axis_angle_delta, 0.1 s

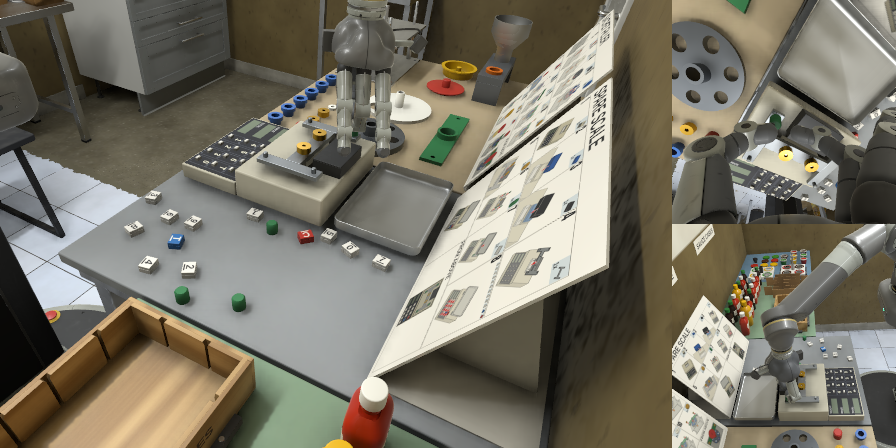R 533 485 110, 3 -4 -100, 55 -83 5, 15, tips 0 -20 158, 30 123 158, 0 18 160, -30 125 157. Camera 847 -178 470, -35 69 -63, 86 50 7

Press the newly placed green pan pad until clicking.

position: 0.4 -0.6 -0.5; rotation: -0.14 0.99 0.03 0.1; gripper: 1.6; thumb: 0.0 0.0 0.0; index: 0.0 0.1 -0.1; middle: 0.0 0.0 0.0; ring: 0.0 0.0 0.0
